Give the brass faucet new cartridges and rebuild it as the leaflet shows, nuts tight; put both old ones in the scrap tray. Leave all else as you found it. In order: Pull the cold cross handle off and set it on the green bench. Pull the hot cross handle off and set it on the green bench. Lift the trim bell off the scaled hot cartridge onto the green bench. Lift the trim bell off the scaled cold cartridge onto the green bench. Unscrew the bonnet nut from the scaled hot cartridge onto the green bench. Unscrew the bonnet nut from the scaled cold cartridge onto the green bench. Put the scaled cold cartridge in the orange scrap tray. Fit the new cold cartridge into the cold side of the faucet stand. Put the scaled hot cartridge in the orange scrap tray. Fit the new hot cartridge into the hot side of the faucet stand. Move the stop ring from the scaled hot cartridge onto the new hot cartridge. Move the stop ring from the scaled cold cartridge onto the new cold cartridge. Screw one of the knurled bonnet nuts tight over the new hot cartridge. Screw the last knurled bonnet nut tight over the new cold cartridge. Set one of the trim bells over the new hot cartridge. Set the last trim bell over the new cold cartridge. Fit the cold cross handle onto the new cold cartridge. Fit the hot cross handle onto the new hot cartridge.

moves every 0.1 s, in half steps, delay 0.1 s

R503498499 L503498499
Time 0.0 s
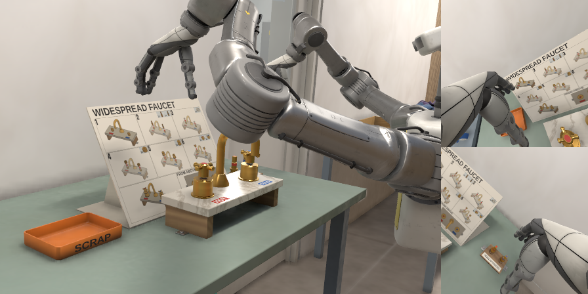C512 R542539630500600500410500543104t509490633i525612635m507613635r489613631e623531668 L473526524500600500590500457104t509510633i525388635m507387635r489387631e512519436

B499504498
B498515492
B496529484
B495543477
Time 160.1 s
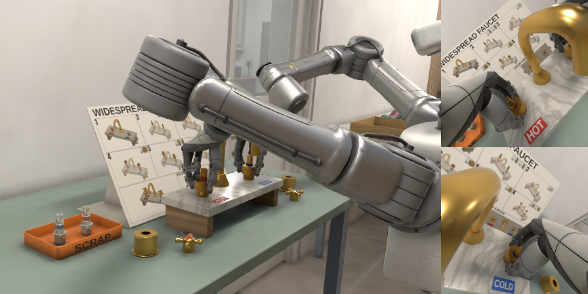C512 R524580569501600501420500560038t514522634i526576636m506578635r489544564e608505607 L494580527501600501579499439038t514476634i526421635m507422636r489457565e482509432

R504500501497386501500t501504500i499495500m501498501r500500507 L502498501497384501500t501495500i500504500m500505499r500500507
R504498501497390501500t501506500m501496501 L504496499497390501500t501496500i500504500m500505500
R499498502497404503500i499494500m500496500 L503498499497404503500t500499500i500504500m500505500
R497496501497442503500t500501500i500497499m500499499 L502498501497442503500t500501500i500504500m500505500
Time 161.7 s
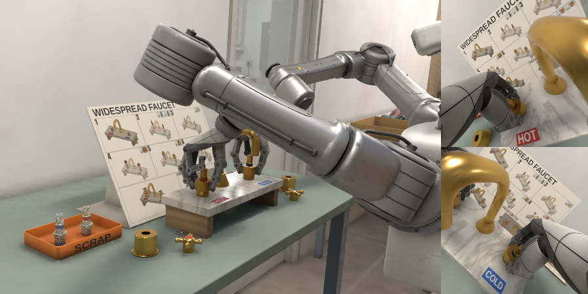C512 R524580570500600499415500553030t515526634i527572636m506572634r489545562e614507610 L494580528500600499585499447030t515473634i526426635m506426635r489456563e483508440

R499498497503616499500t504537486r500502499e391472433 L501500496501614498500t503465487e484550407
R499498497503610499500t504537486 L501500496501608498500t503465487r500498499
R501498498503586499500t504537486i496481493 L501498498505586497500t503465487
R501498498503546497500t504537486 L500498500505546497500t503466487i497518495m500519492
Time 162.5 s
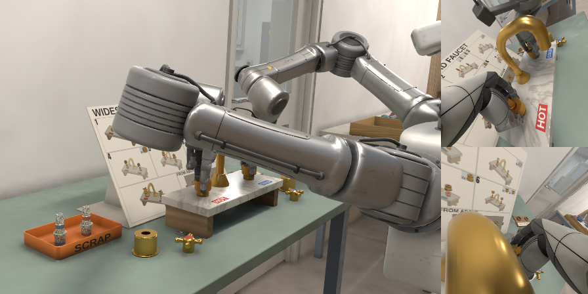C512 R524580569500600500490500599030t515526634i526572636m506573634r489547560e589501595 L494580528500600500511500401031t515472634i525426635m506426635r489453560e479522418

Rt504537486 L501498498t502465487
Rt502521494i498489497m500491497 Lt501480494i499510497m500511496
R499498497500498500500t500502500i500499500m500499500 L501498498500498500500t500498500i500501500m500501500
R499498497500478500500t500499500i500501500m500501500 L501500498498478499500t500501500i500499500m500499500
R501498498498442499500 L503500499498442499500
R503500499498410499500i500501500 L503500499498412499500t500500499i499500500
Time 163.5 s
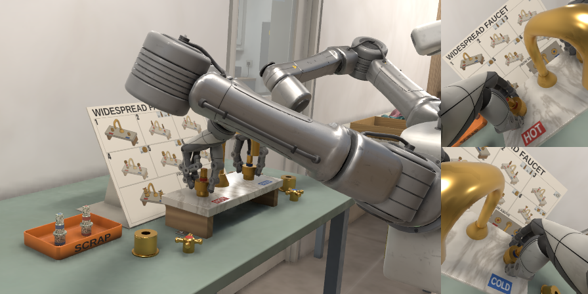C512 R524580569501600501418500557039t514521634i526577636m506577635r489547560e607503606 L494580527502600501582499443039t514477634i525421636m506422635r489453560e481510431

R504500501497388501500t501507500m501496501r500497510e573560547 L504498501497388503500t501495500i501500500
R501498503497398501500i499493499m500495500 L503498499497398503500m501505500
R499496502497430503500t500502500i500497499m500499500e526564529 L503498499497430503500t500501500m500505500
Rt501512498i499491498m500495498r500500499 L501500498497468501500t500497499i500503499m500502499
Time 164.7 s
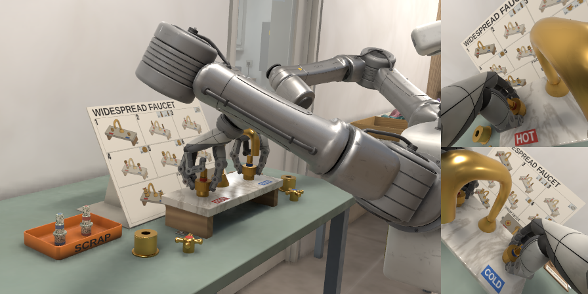C512 R524580570500600498412501547030t515526634i527573636m507573635r489544565e615510612 L494580528500600499588500452031t515473634i525425635m506426635r489456565e483507441

R499498496504616499500t504536486r500501497 L499500496503616499500t503467488r500499497
R501498498503612499500t504536486r500501498e399470430 L501500498503612499500t502468488i498516496
R503498499503600499500t504536487 L504498501503598497500t502468488r500499498
R508496502503564497500t503535487i497483494m499481493r500502499 L508496502503562497500t502469489i498519495m501513495
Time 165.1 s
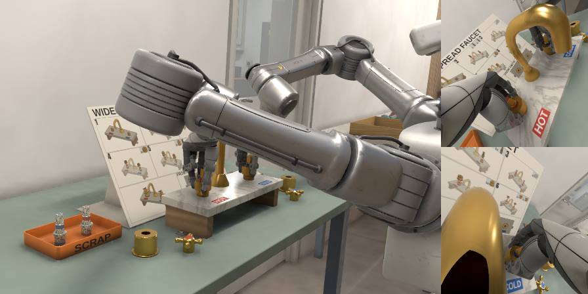C512 R523580569499600499471501596029t515527634i526570635m507576635r489545561e596503601 L493580527499600499529499404027t515470633i525423635m505431634r489455562e480516422

Rt503533487i497485495m499479492 L513496504t501471489i499521494m501510496r500499499
R516496503t503533487 Lt501472490m501507497
Rt503533487 Lt500472489
Rt502524492i498490497m499485495 L518496502501504498500t500480494i499515497m500505498
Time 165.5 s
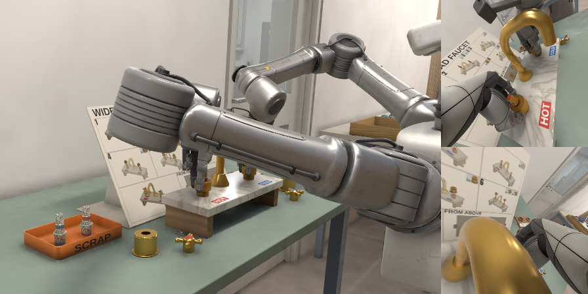C512 R522580569500600500488500599027t515529634i526568635m508577635r489547560e589502596 L492580527499600500512500401025t515469633i524423635m506434633r489454560e479521418

Rt500507498i499497499m499495499 L518494502t500494498i500504499m500502499
R514494502t500499500i500501500m499500500 Lt500501500i500499500m499500500
Rm500501500 L518492504m500500499
R512490502i499500500 L518488504m501499500
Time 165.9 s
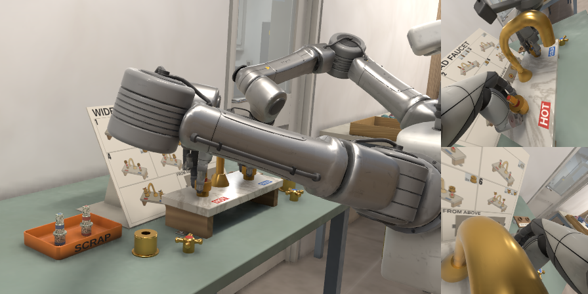C512 R523580569500600500489500599033t514525634i527571636m507578635r489547560e590502596 L492580527500600500511500401030t515472633i524421635m504432634r489454560e479521418

R508482501t500501500m500501500 L514480502t500499499i500499500m501500499
R506470500t500499499i499500499m500503500 L510470501t500500499i500497500m501500499
R504450499t499495499i499506499m500507500r500498504 L506450500t499506500i500493500m501494499r500501504
R503434499t500498500i498504499m500503500r500498505 L504434499t499504500i501497500r500502505
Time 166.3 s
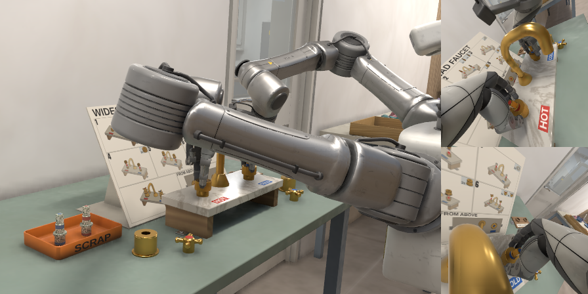C512 R524576569500600500490500599037t514524634i527574635m508580635r489547561e591501596 L494576528500600500510500401036t515474633i524419635m505426635r489454561e479521418

R504430501500498500500t499497501i499507500m499504500r500499506 L503428499500498500500t499506500i501495500m501491500r500502507
R506436506500496500500t499495500i500507500m499506500r500499506 L499436496500494500500t499507501i501493500m501491501r500501506
R517456520500490500500t499493500i500508500m499508500r500499505 L491456482500490500500t499507501m500492501
R528480532500484500500m500505500 L481478467500484500500i500497500r500500503
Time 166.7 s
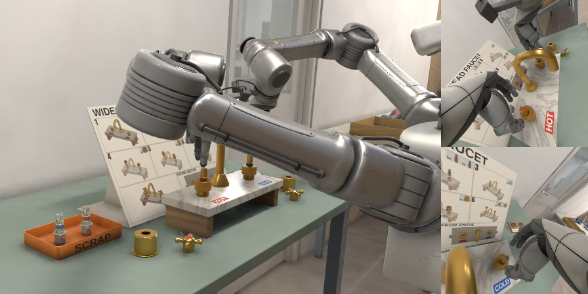C512 R525562570500600500488500599050t513518634i526583635m507587635r489544569e595495595 L493563527500600501513501401053t513482634i525411635m507416635r489456569e481516417

R541506549500478500500m500501500r500499502 L470504450498478499500m500498500
R552524561500472500500m500498500e585518550 L463522440498472499500i500502500
R556534566500466500500 L459536432500466500500
R558536567500462500500m500498500 L459538432499462502500i500503500
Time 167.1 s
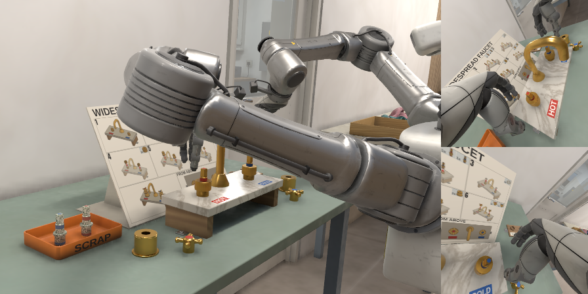C512 R534565582500600500467500594057t513514634i526587635m507589635r489543571e614498605 L485566514500600501533500406058t513486634i525411635m507413635r489456571e484516404

R557538565500460500500 L461536433499460502500e522496450
R554538566499460502500m500499500 L460536435498460499500
R554538566500460500500 L460536435498460499500
R556538566500460500500 L458540434498460499500
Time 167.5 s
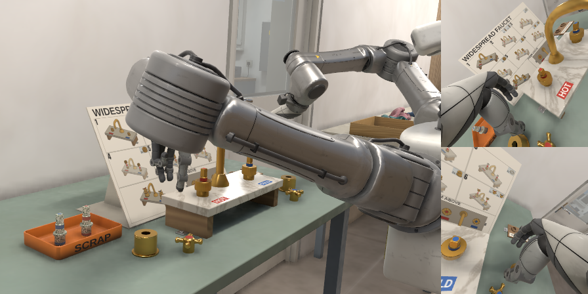C512 R545574596500600500441500581057t513514634i526587635m507588635r489543571e637506614 L476574501501600501558500419057t513486634i525413635m507413635r489456571e489517393

R556542566500462500500 L459542432499462502500
R555548564499464502500 L459548432499464502500
R544554552499470502500 L469554446497470501500
R530554537499478502500e547522498 L478556465497476501500
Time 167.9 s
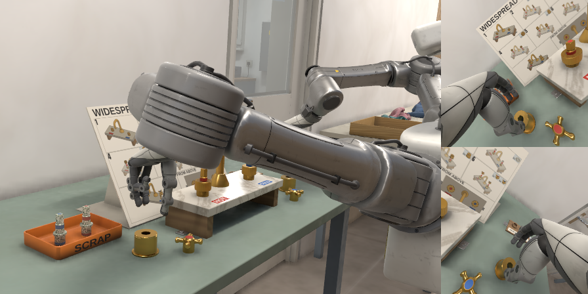C512 R555582607500600501424500565057t513514634i526587635m507588635r489543571e654514615 L469582489500600501575500434057t513486634i525413635m507413635r489456571e492519386

R513544517500488500500e516512501 L488544484499486502500
R505530504e499508504 L498532493500494500500
R503514499
L503502499
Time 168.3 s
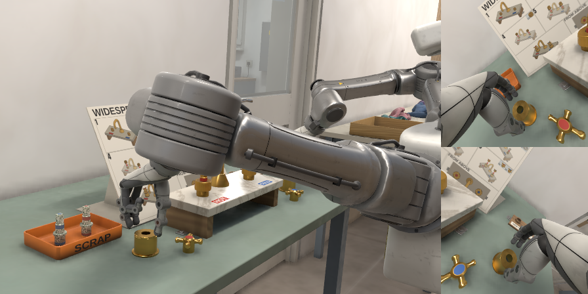C512 R558591611500600500419500559057t513514634i526587635m507588635r489543571e661517615 L466591486500600500581500441057t513486634i525413635m507413635r489456571e492521385

R503498499
hold
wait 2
L500498500
hold
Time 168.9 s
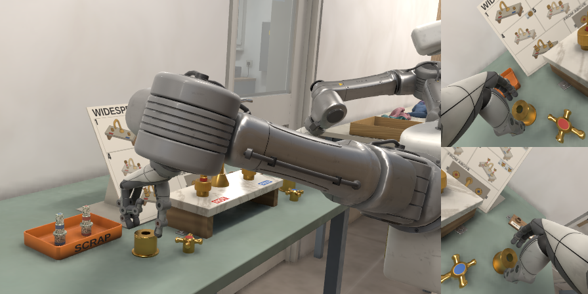C512 R558591611500600501419500559057t513514634i526587635m507588635r489543571e661517615 L466591486500600500581500441057t513486634i525413635m507413635r489456571e491521385

L502498501
hold
hold
R503500499
R503506499 L501506498
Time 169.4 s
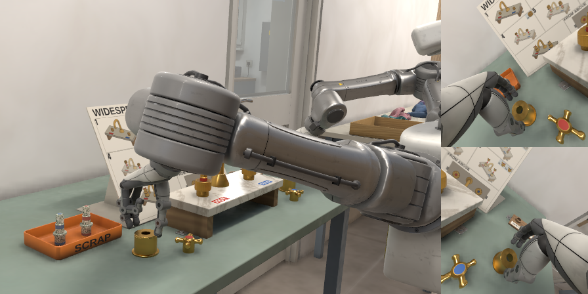C512 R558591611500600501419500559057t513514634i526587635m507588635r489543571e660517615 L466591486500600500581500441057t513486634i525413635m507413635r489456571e491521385

R504516499t500502500i500498500m500498500 L500516500t500498500i500502500m500501500
R504528499t501505500i500495500m500495500 L502528501t501495500i500505500m500505500
R503536499m500495500 L502534501
R501532498t501504500i500495500m500495500 L503532499t501496500i500505500m500505500
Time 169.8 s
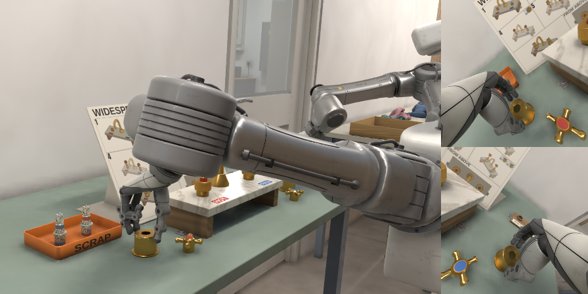C512 R558595611500600501419500559050t513517634i526583635m507584635r489543571e660518616 L466595486500600500581500441051t513483634i525416635m507416635r489456571e490522386

R501522498t501504500i500496500m500495500 L503524499t501496500i500505500m500504500
R503510499i500496500m500495500 L503510499t501496500i500505500m500505500
Rt500499500i500496500m500495500 Lt500501500i500505500m500504500
R503498499t500502500i500500501m500499499 Li500499500m500501500
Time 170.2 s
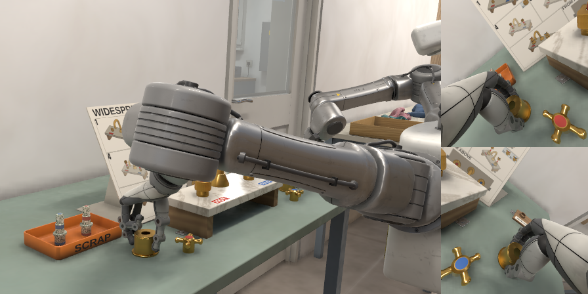C512 R558599611500600500419500559043t513520634i526578635m507578636r489543571e659520617 L466599486500600500581500441043t514480634i525422635m507421635r489456571e489524387

Rt501509499i500498500m500497499r500501498 L501496498t501493499i500502500m500501500
R501496498t501517497i499495499m500495498r500500497 Lt501484498i500504499m500504499r500500497
Rt501517497i499493498m500493498r500500497 Lt501481496i499508498m500507497
Rt501517497i499490498m500490498r500500497 L502496501t501484497i499509498m500509497r500500497
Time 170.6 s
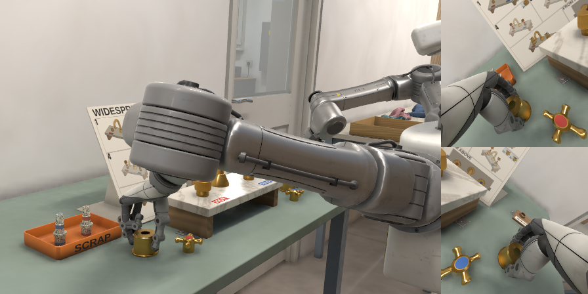C512 R558599611500600500419500559040t514522634i526579636m507578635r489543569e659520617 L466599486500600500581500441041t514478634i526421635m507421635r489456569e489524387

R503496499t501517497r500500497 Lt501483496i499511498m500510497r500500497
Rt501517496i499491498r500500497 L503496499t501483497r500500497
Rt501517496r500501497 Lt501483497r500500497
Rt501518496r500501497 Lt501483496r500499497
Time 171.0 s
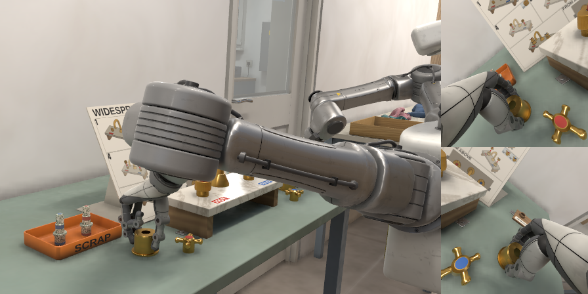C512 R558599611500600500419500559039t514522634i526577635m507577636r489543565e659520616 L466599486500600500581500441040t514478634i526423635m507422635r489456565e489524387

Rt501517497r500501497 Lt501482496i499509498r500499497
R501492498t501517497r500501497 L501492498t501482496m500508498r500499497
R501482498t501517497 L503482499t501482496
R498464493t501518497r500501499 L505466504t501482496r500499498
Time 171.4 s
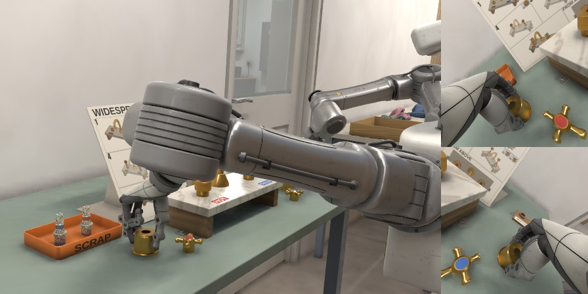C512 R558598611500600501419500559040t514522634i526577635m507577636r489545561e659520616 L466598486500600500581500441040t514478634i526423635m507422635r489455562e490524387

R490446484t501518497r500501499 L510450514t501482496
R476434469t501518496 L520436530t501482496i498509498r499499499e494476525
R462430450t501518496e453468497 L533430546t501482496e486470544
R449430435t501518496e434464497 L543428562t501482496r500499500e480468563
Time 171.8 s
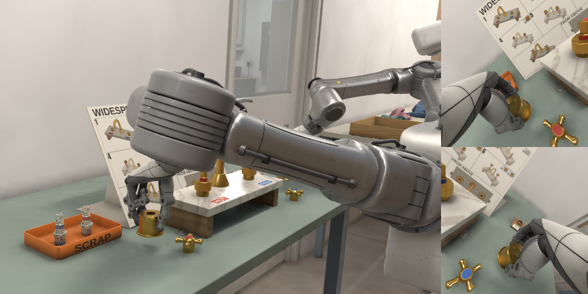C512 R553585605500600501419500559039t514522634i526577635m507577636r489546560e655515616 L470586492500600500581500441040t514478634i526423635m507422635r489454560e489519390

R444430427t501518496m500491497e422462496 L548430572t501482496
R442432427t501518496e416462492 L551430575t501482496
R442432425t501518496e413458484 L552430573t501482496
R441434422t501518496 L552430573t501482496
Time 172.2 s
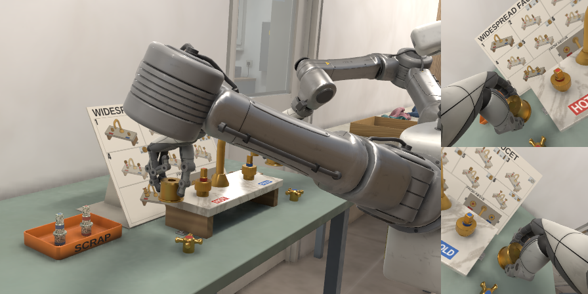C512 R543573592500600500420500559039t514522634i526577635m507577636r489546560e643509615 L479574505500600500581500441040t514478634i526423635m507422635r489453560e486514402

R440432424t501518496i499492499 L552432573t501482496
R445438430t501518496 L549438570t501482496
R450444433t501518496 L544446565t501482496
R459464445t501517496 L538464552t501482496
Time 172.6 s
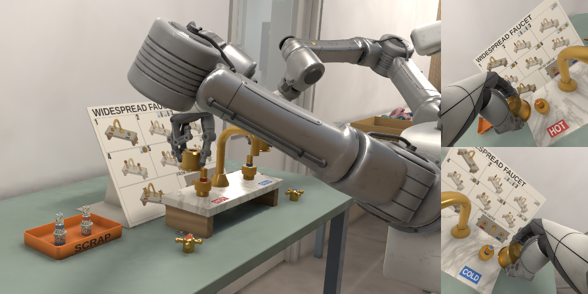C512 R531561577500600501420500559039t514522634i526578636m507577636r489546560e626501610 L488561520500600500581500441040t514478634i526423635m507422635r489453560e484506419

R466486455499498502500t501517496e450484478 L531486541t501482496
R478508470t501517496 L521508528t501482496
R490518484t501518496 L510520514t501482496
R500518494t501518497 L505518504t501482496
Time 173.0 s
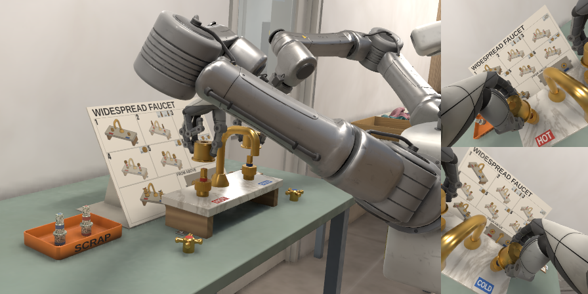C512 R524560569500600500419500559039t514522634i526577636m507577636r489546560e615497605 L494560528500600500581500441040t514478634i526423635m507422635r489453560e485504431

R503510499t501517497 Lt501482496
Rt501517496 Lt501482496
Rt501518496 Lt501482496
Rt501518496 Lt501482496
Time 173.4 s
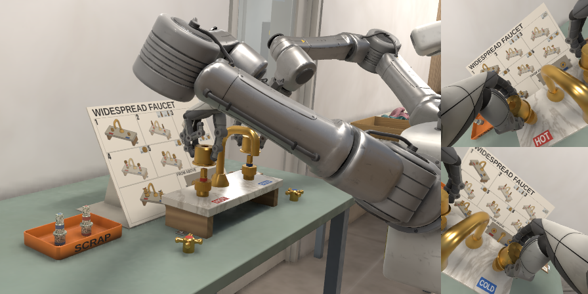C512 R524561569500600500419500559039t514522634i526577636m507577636r489546560e615498605 L494561528500600500581500441040t514478634i526423635m507422635r489453560e484504431

R502500501t501518496 L503502499t501482496
R504506501t501517496 L503508499t501482496
R504512501t501517496 L504514499t501482496
R503516499t501517496 L504516499t501482496e498502506
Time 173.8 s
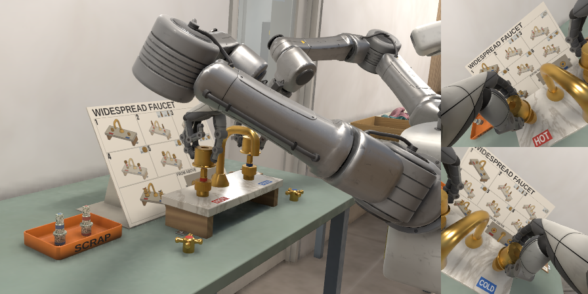C512 R524562569500600500419500559039t514522634i526577636m507577636r489546560e615498606 L494562528500600500581500441040t514478634i526423635m507422635r489453560e484505431

R503522499t501518497 L503520499t501482496
R503530499t501518497 L503528499t501482496
R503540499t501518497 L503540499t501482496
R501552498t501518496 L501552498t501482496
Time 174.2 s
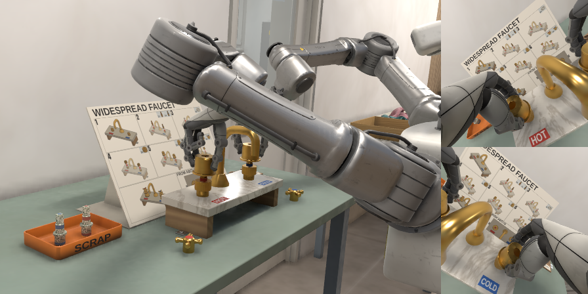C512 R524568569500600500419500559039t514522634i526577636m507577636r489546560e614500607 L494568528500600500581500441040t514478634i526423635m507422635r489453560e483506432

R501554498t501518496 L501556498t501482496
R503546499t501518496 L501546498t501482496
R503532499t501518496 L503530499t501482496
R503520497t501518496 L505518497t501482496
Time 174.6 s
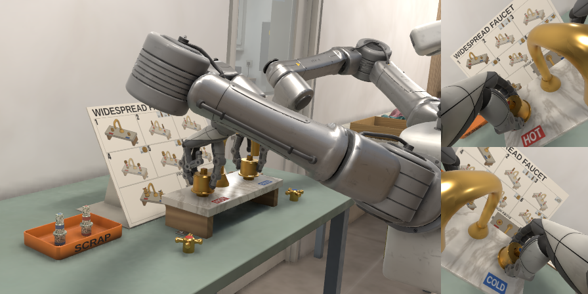C512 R524579570500600500419500559039t514522634i526577636m507577636r489546560e610505608 L494579528500600500581500441040t514478634i526423635m507422635r489453560e481511434

R503508499t501518496 L503510499t501482496
R503502499t501518496 Lt501482496
Rt501517496 Lt501482496
Rt501517496 Lt501482496
Rt501517496 Lt501482497
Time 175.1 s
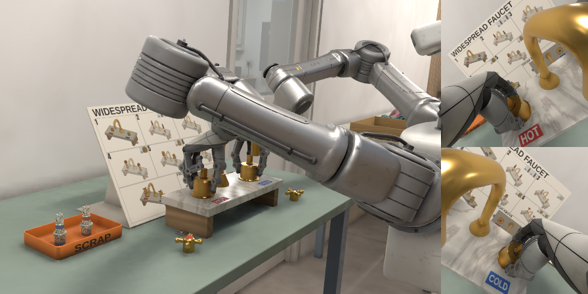C512 R524580569500600500419500559039t514522634i526578636m507578635r489546560e610506608 L494580528500600500581500441040t514478634i526423635m507422635r489453560e481512434

Rt501509499i499496499m500495499 Lt500491498i499504499m500504499
R503498499t500500501i500501500m500500501 L503498499t500500499i500500501m500501500
R503496499t500499500m500501500 L503496499t500501500i500499500m500499500
R503496499 L503494499
R503490499t500500499i500501500m500501499 L503490499i500499499m500499499
R503480499t500499500 L503480499t500501500i500499500m500499500
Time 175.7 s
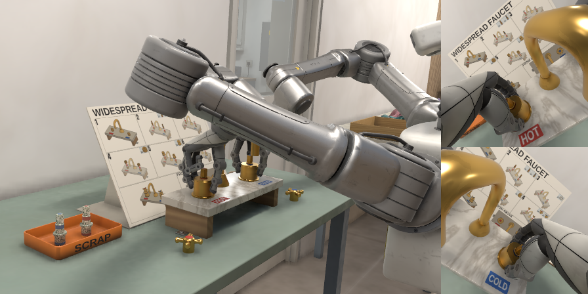C512 R524580569500600500419500559043t514520634i526580636m507580636r489546560e610505608 L494580528500600500581500441044t513480634i526421635m507421635r489453560e481511434

R501464498t499496500i500505500m500505500r500500501e506484494 L503466499t499504500i500495500m500495500
R501448498t499493500i500508500m500508500r500498505e511478491 L503448499t499507499i500493500m500493500r500502505
R503436499t500499500i500502500m500502500r500498506e515476492 L503434499t500501500i500499500m500498500
R503430499t500502500r500498507e515478492 L501428498t500497500i500501500r500501506
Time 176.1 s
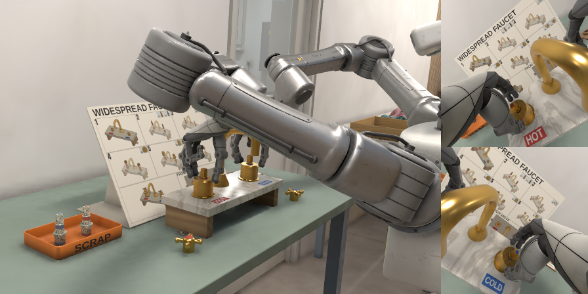C512 R524570569500600500419500559054t513515634i526586636m507586636r489544564e613501607 L494570528500600500581500441054t513485634i526415635m507415635r489455564e483508432

R510440503t501504500i499497500r500499506e520482496 L501438492500502500500r500501506
R518458508500498500500 L499460479500504500500r500501505
R533484515500494500500 L495486463500506500500
R548510522500492500500r500500501 L492512447500508500500r500501502
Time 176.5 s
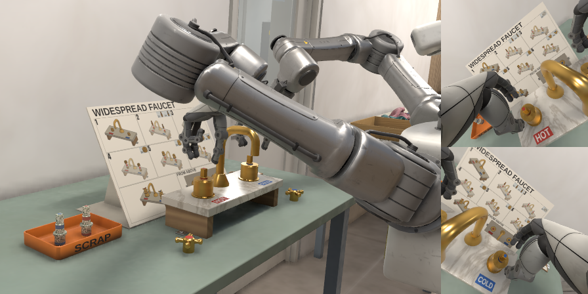C512 R527562570500600500418500558048t513519634i525583636m507583635r489543570e617498606 L494562525500600500580500440048t513481634i526417635m507417635r489456570e484505429

R560534528500490500500r500500501 L492534434500512500500
R569550533498486499500 L489548423500516500500e504530409
R577558535501484498500 L488558414498520499500
R582562539501482498500 L487562410498520499500
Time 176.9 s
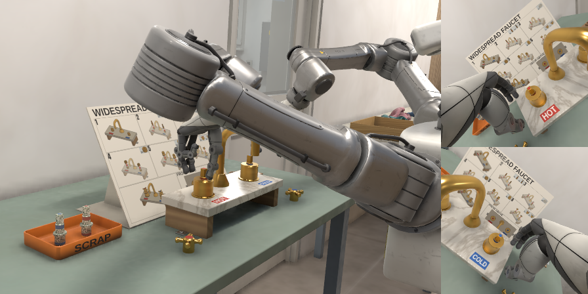C512 R541571578500600500413500549048t513519634i525583636m507583635r489543571e635505613 L491571509500600500572500431048t513481634i526417635m507417635r489457571e485511408

R578564538500482500500 L488564412500520500500
R573564534498484499500 L488564419500518500500
R562564528498486499500 L490564432500516500500
R542562520500490500500e544524501 L494562454499512497500
